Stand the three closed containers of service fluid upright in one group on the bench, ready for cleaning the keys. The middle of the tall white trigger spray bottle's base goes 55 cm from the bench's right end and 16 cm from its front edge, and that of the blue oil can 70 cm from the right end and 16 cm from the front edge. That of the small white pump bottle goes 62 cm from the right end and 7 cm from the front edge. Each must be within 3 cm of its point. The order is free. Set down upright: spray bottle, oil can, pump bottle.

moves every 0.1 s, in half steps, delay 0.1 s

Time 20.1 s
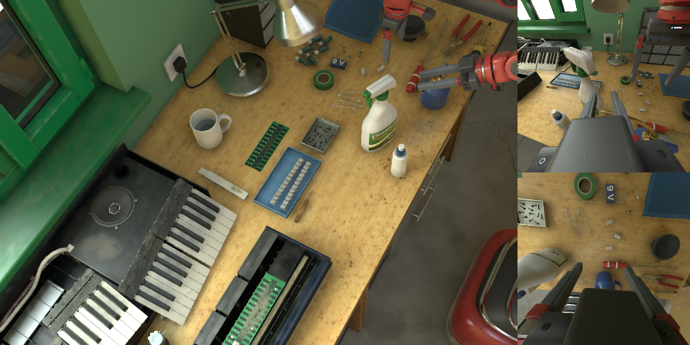C560 R549840529500600500553500585080e596766513 L563828493412542523524498597019e647823442

L603540563501518504500
L594560566499520503500
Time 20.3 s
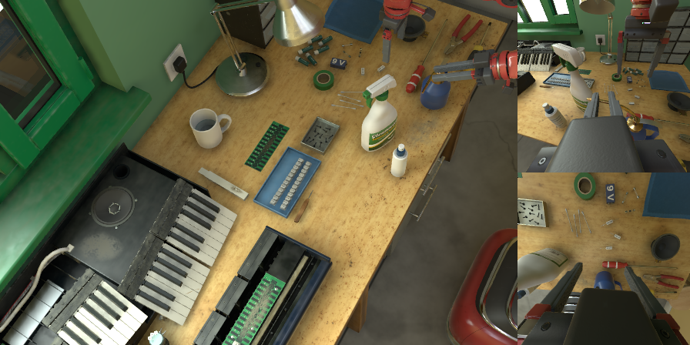C560 R549840529500600500553500585080e596766513 L572830499413541527529498596017e651825440

L583574566499522503500
L574586569499522503500
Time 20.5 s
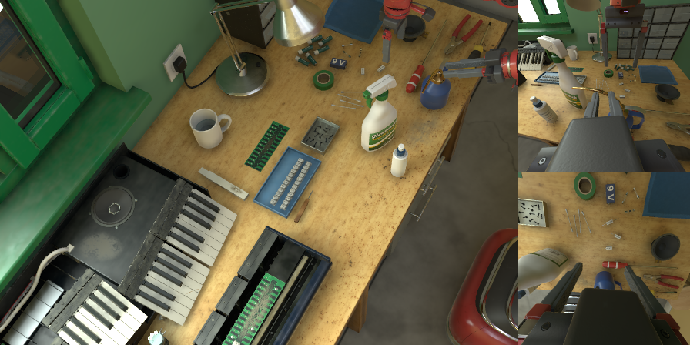C560 R549840529500600500553500585080e596766513 L580836505414540532534498594017e654827439

L565590568500522500500
L558592567500522500500
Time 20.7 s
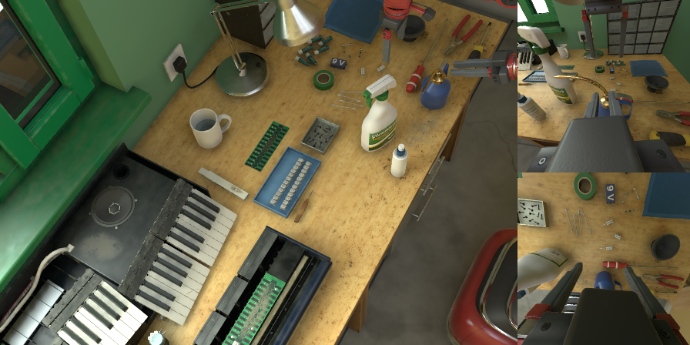C560 R549840529500600500553500585080e596766513 L587843511416539537540499592017e655831439

L549588561499522498500
L539576550499520498500
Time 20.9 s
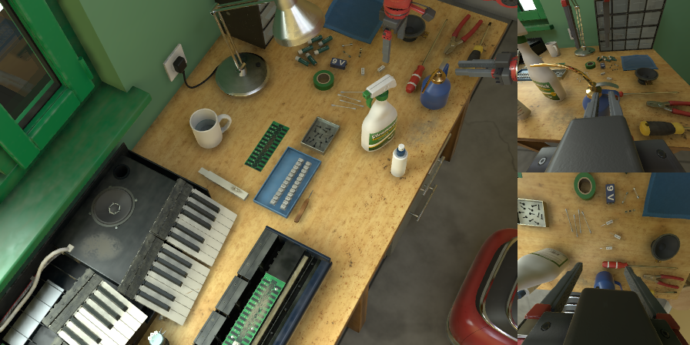C560 R549840529500600500553500585080e596766513 L592851517418539542545500589017e654834439

L528558537499516498500
L516532522
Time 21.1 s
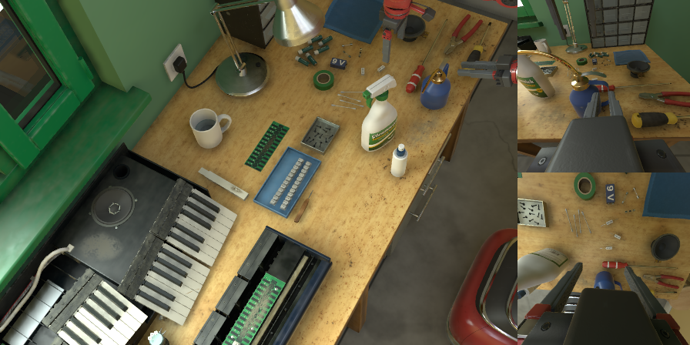C560 R549840529500600500553500585080e596766513 L595858521420539546550500587017e653837440

L507514508
hold
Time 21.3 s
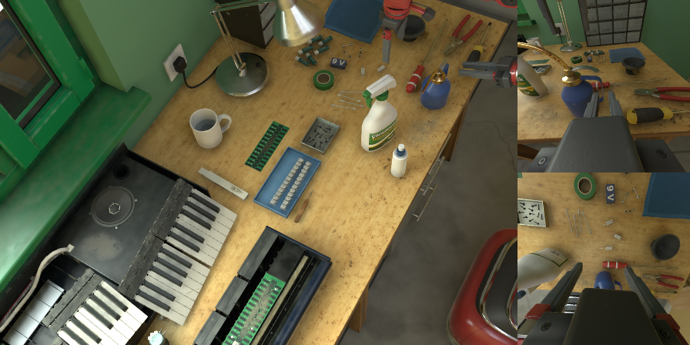C560 R549840529500600500553500585080e596766513 L596861523421539548552500585017e652838440

hold
hold
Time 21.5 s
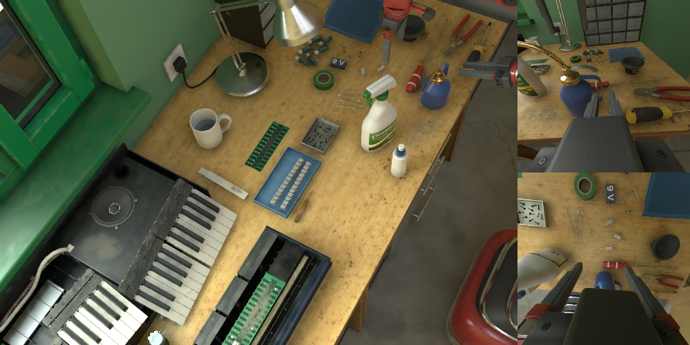C560 R549840529500600500553500585080e596766513 L596861523422539548552500585017e652838440

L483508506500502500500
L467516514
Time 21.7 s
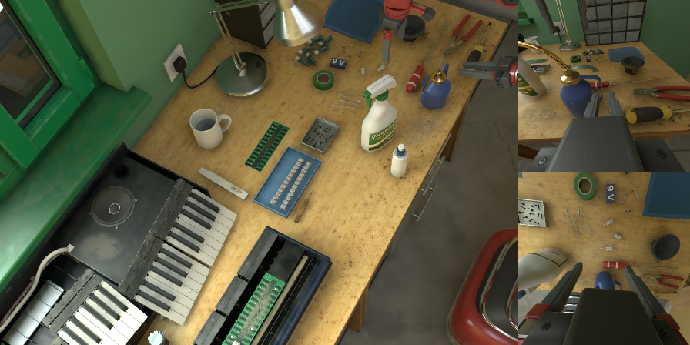C560 R549840529500600500553500585080e596766513 L596861523422539549553500585017e652838440

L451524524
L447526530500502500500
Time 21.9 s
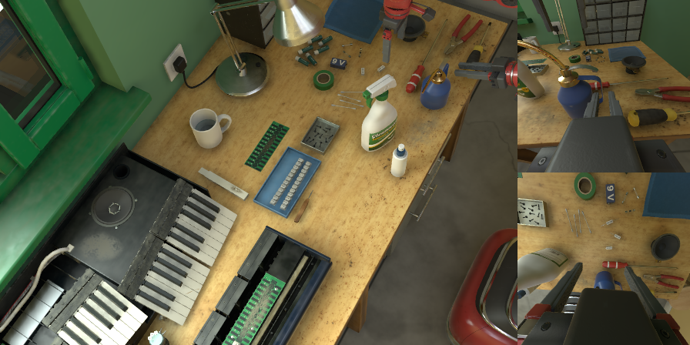C560 R549840529500600500553500585080e596766513 L593863525422539549553500585017e650839441

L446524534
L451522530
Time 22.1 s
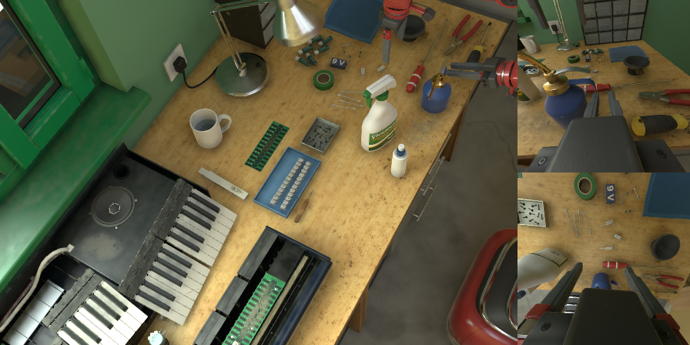C560 R549840529500600500553500585080e596766513 L588866528422539549553500585017e646839444

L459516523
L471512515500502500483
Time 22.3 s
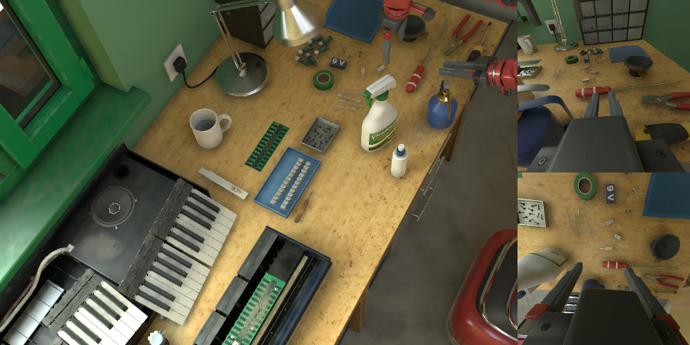C560 R549840529500600500553500585080e596766513 L584868531422539549553500585017e641840447

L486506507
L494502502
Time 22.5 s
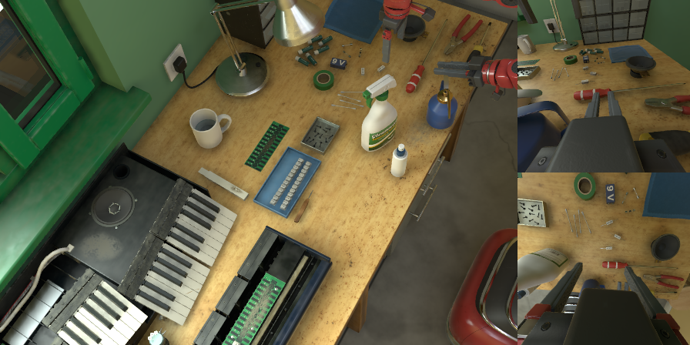C560 R549840529500600500553500585080e596766513 L581869532422539549554500584007e639839448

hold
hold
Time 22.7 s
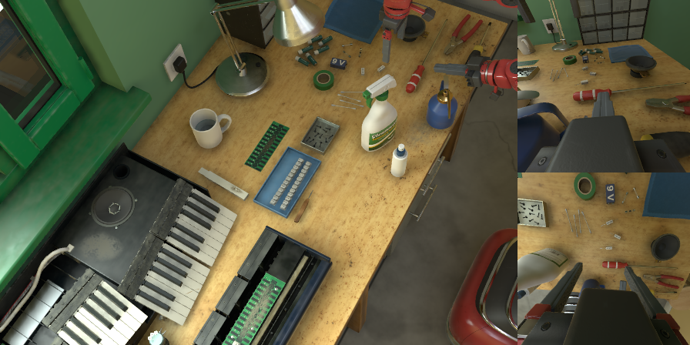C560 R549840529500600500553500585080e596766513 L581869532422539550554500584000e638840449

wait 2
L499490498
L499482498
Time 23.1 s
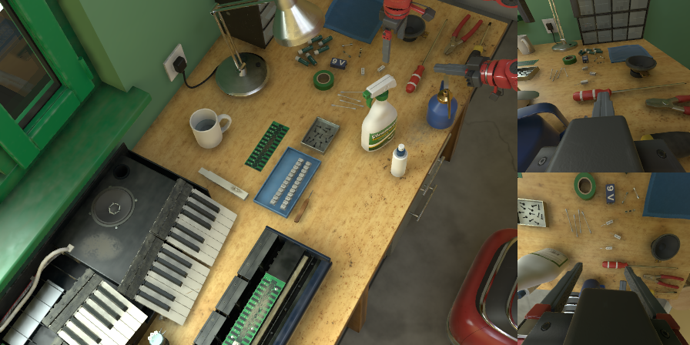C560 R549840529500600500553500585080e596766513 L581869532422539550554500584000e638840449

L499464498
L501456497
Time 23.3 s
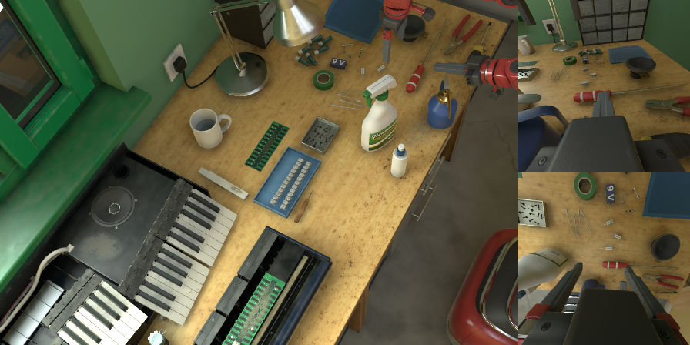C560 R549840529500600500553500585080e596766513 L581868533423539550554500584000e638839449

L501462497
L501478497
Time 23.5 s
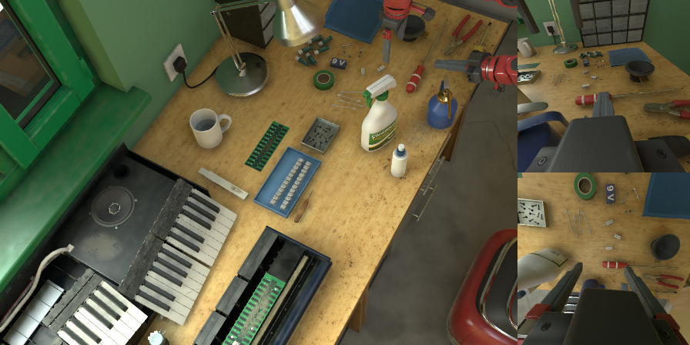C560 R549840529500600500553500585080e596766513 L581864533423539550554500584000e639838449

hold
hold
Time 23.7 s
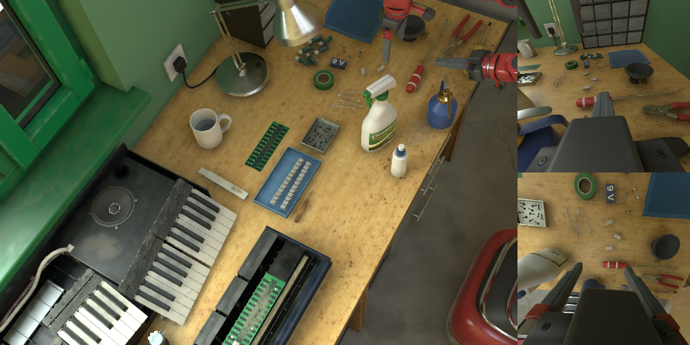C560 R549840529500600500553500585080e596766513 L581863533423539550554500584000e639837449

L512496492500492500500
L526494482499484498517
L544494469501476497500
